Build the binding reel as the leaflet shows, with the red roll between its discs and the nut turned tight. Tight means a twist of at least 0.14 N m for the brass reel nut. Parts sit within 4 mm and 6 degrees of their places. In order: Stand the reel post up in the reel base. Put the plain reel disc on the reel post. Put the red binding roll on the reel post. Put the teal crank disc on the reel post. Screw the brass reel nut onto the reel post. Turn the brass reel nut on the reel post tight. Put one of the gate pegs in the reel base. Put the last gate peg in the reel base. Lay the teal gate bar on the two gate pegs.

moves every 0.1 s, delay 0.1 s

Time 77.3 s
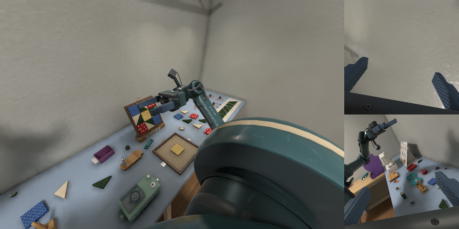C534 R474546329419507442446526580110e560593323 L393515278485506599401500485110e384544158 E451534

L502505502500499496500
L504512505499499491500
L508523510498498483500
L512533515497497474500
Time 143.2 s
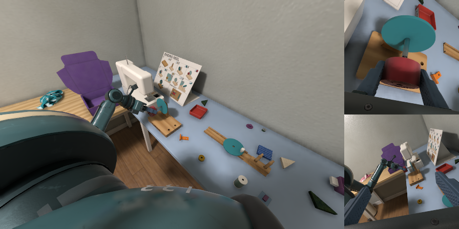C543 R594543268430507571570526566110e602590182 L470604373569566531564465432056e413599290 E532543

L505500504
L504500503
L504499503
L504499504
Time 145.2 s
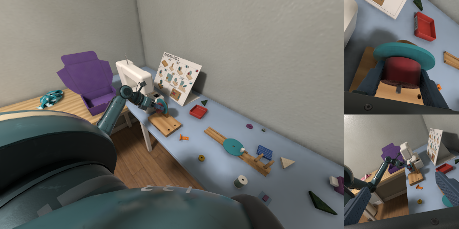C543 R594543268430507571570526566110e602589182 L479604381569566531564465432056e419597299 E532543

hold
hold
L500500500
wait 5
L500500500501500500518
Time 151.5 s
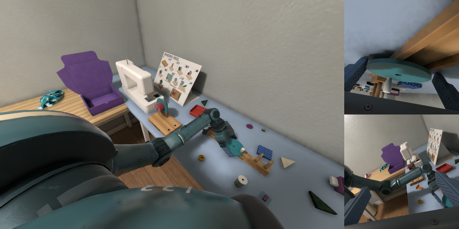C543 R594543268430507571570526566110e602589183 L577628331561571466548500587110e484594304 E532543

L500500500500500500460
L500500500500500500460
L500500500500500500460
L500500500500500500460
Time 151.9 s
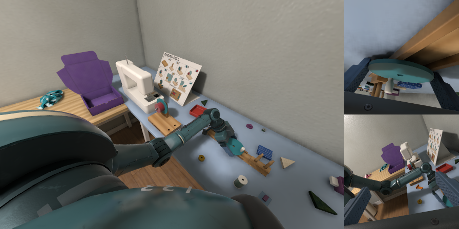C543 R594543268430507571570526566110e602589183 L577628331561571466548500587098e484594304 E532543

L500500500500500500490
L500500500500500500490
L500500500500500500490
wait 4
L500496500
L500492500
L499485500
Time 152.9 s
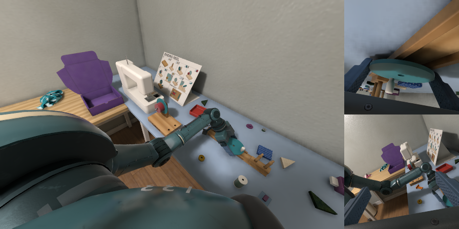C543 R594543268430507571570526566110e602589182 L577627331561571466548500587097e484594304 E532543

L496478500501500499500
L489472501503502497500
L480469501506504495500
L470467501509507492500
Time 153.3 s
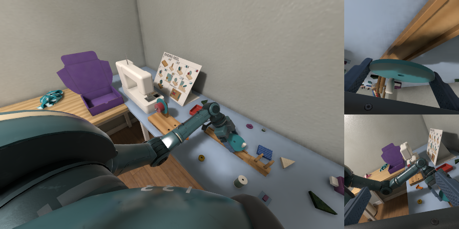C543 R594543268430507571570526566110e602589183 L573617331563571467550496587097e482595304 E532543

L462467501511508490500
L457469502513509490500
L453470504515510489500
L451472505517510489500
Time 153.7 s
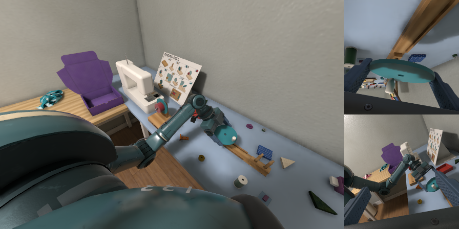C543 R594543268430507571570526566110e602589182 L557603332569567473557473578097e468600305 E532543

L450474507519510490500
L450476509521510491500
L450479512523510492500
L448483514525510493500
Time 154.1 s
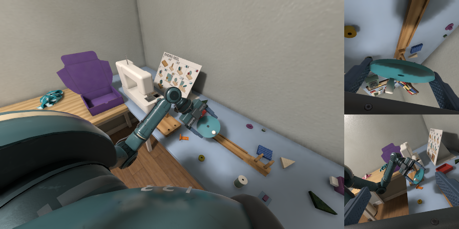C543 R594543268430507571570526566110e602590183 L537594334574564481561447560097e450602305 E532543

L447486516526510494500
L447490519528510496500
L447495521530511498500
L446500524531511501500e459492485
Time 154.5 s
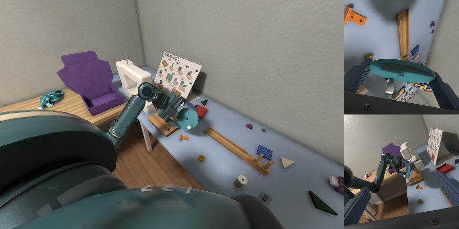C543 R594543268430507571570526566110e602590183 L515588341578563495562426525097e430600303 E532543

L446504527532511503500e464492482
L449509529532512505500
L452514530532512508500
L454519531532512510500
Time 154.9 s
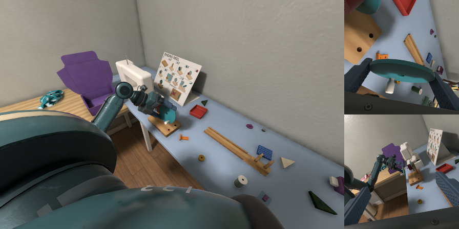C543 R594543268430507571570526566110e602589183 L492589351575565512565428478097e413596296 E532543

L457522532530511512500
L464523532527510512500
L474522530522509511500
L486519524516507508500
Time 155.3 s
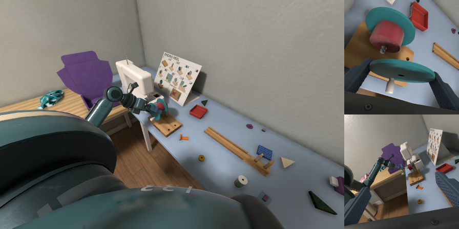C543 R594543268430507571570526566110e602590182 L472599366567568530568461438097e405593289 E532543

L495513519510504505500
L501507512505502502500
L504504507
L503502503
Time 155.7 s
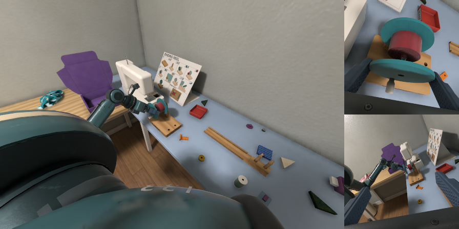C543 R594543268430507571570526566110e602589182 L470604373564568535566474429097e405593290 E532543

hold
hold
hold
L501500501
L503499502
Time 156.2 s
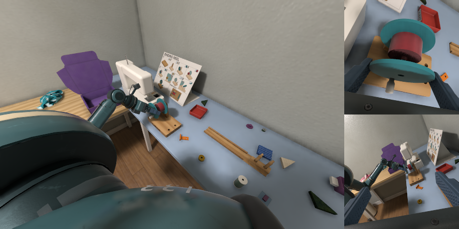C543 R594543268430507571570526566110e602589182 L471604374564568535566474430097e406593291 E532543

L505499503
L505500503
L504500504
L504499504
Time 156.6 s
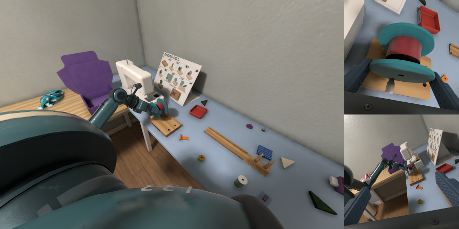C543 R594543268430507571570526566110e602589182 L473604375564568535566474430097e407593292 E532543

L504500504
L504500504
L504499504
L504500504
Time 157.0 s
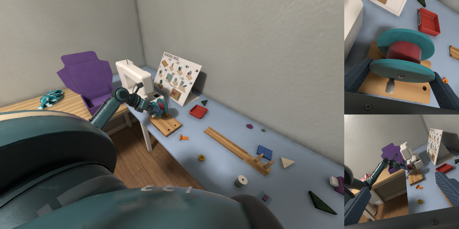C543 R594543268430507571570526566110e602589182 L475604377565568535566474430097e408593294 E532543

L504500504
L504500503
hold
L501500500
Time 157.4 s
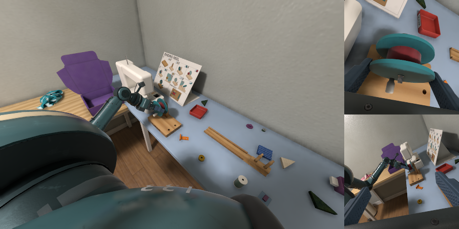C543 R594543268430507571570526566110e602589182 L476604379564568535566474430097e409593296 E532543

hold
hold
L500500500501500500513
hold
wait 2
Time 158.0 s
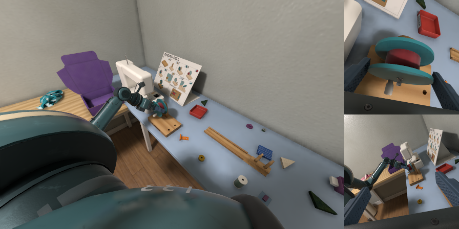C543 R594543268430507571570526566110e602589182 L476604379564568536566475429103e409593296 E532543

hold
hold
L497498498
L493496494
L488493488
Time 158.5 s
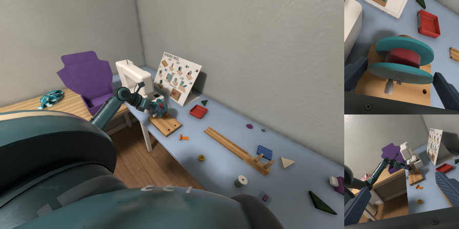C543 R594543268430507571570526566110e602589182 L475603378564568536566475429110e409593296 E532543

L486492482499501501460
L493493476499504504460
L505495470500507506460
L521499465500510509460e497497501
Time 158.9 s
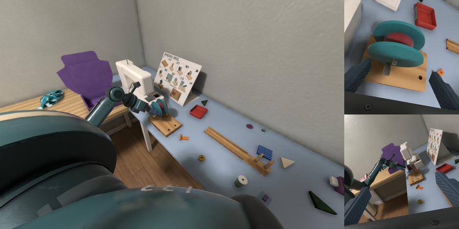C543 R594543268430507571570526566110e602590183 L472600369563570533564477427094e404591291 E532543

L534503462499513511460
L542505461499515512461
L544506460500515512500
L543506461500515512500e522500528
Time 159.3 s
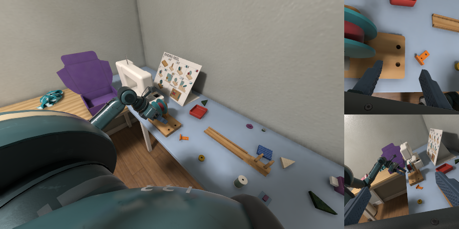C543 R594543268430507571570526566110e602589182 L487602353556580521552486416058e404589295 E532543

L544506460500516513500e533504530
L545505460500517513500e542507529
L544505461500517512500e549508526
L544506461500516512500
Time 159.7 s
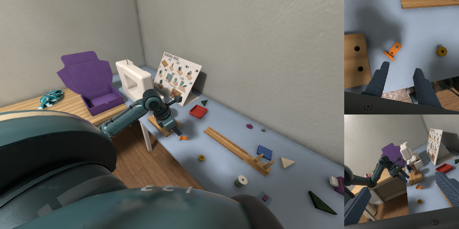C543 R594543268430507571570526566110e602590182 L506604336543590510533495406042e417591307 E532543

L543506461501516512500e552498526
L539508465501515510500e543488526
L532513472500512509500e535486521
L524517480500508506500e525490513
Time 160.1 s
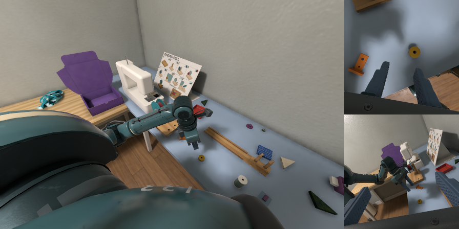C543 R594543268430507571570526566110e602590183 L524607321529596503512500401042e439590319 E532543

L515517487500505503500e515497504
L508514493499503501500
L503510498
L500506500500500500500
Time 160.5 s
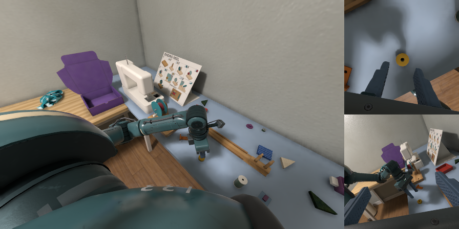C543 R594543268430507571570526566110e602590183 L530614316525597501505500400042e447588322 E532543

hold
hold
L501504500
L502510500
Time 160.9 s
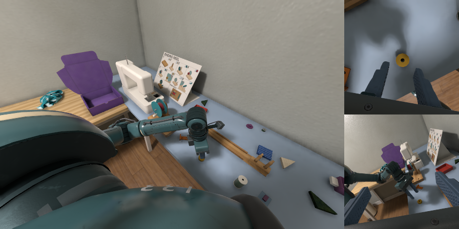C543 R594543268430507571570526566110e602589183 L530615316525597501505500400042e446588321 E532543

L503517499500501500500
L503521499
L504523500
L504522500
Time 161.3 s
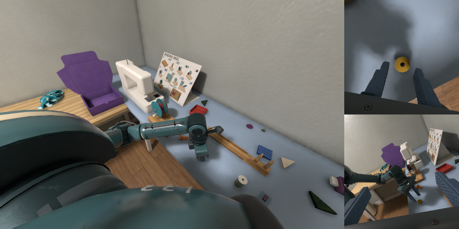C543 R594543268430507571570526566110e602589182 L531621316525597501504500400042e446590319 E532543

L503516500
L502511500
L502505500
hold
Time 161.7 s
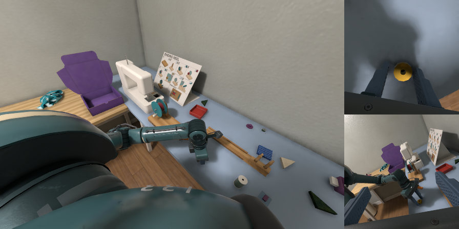C543 R594543268430507571570526566110e602589182 L533629316525597501504500400042e446592317 E532543

hold
L499500500500500500460
L499500500500500500460
L500500500500500500460
hold
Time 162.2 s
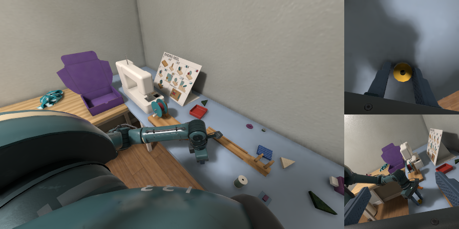C543 R594543268430507571570526566110e602589182 L533629316525597501504500400032e446592317 E532543

hold
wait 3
L500496500
L500492500
L499485501499499499500
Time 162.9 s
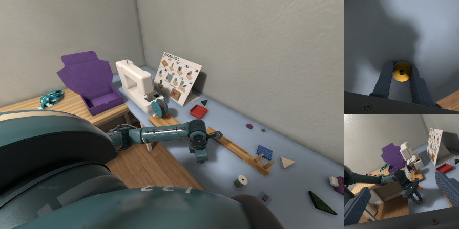C543 R594543268430507571570526566110e602590182 L533628316525597501504500400028e446592317 E532543

L498479502499496499500
L494475505497490497500
L490474507495483494500
L484477511493474492500
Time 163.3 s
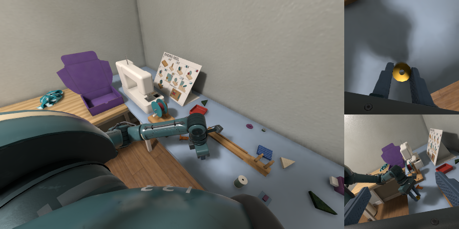C543 R594543268430507571570526566110e602589182 L531620317527596501511498401028e445590319 E532543

L480479515491467490500
L477482517489463488500
L476483519488461486500
L475484519487460485500
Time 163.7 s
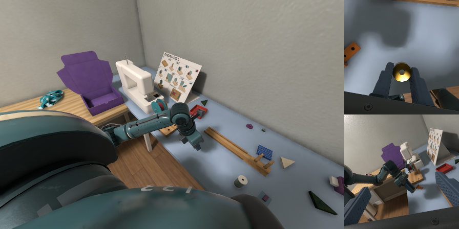C543 R594543268430507571570526566110e602590182 L523611323540591504552480417028e432591315 E532543

L474486520485460485500e465505473
L474487520484461484500e468507469
L475488520483462483500e472507466
L474490521482463482500e477509461
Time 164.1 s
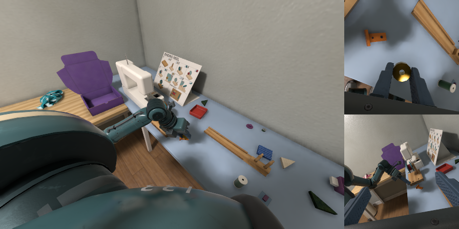C543 R594543268430507571570526566110e602589182 L512604331556582514580451465028e417593304 E532543

L474491521482464481500
L473493521482465480500
L473494521481467479500
L472495522480467478500
